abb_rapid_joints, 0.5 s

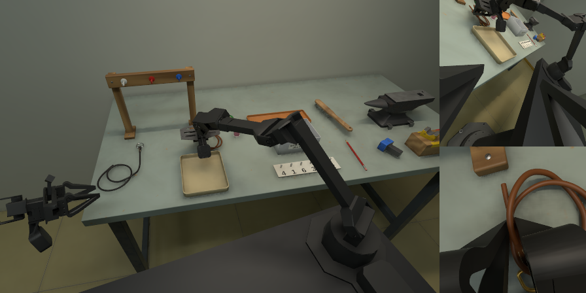R joints 31 49 59 155 -50 51, 632 -201 22, 50 -8 -86, -13 -99 2, 7. L joints 26 -1 134 104 51 75, 343 158 176, 19 -94 -29, -84 -31 44, 66. Camera -128 -27 693, 70 -24 -68, -33 -94 0
T_ROB_R: MoveAbsJ [31.2,48.9,59.4,155.0,-50.4,50.7], vmax, fine, tool0;
T_ROB_R: g_MoveTo 7.4;
T_ROB_L: MoveAbsJ [26.2,-1.0,134.3,103.9,51.4,75.0], vmax, fine, tool0;
T_ROB_L: g_MoveTo 66.0;

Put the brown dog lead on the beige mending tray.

T_ROB_R: MoveAbsJ [33.5,34.1,68.3,151.4,-50.9,49.2], vmax, fine, tool0;
T_ROB_R: g_MoveTo 0.0;
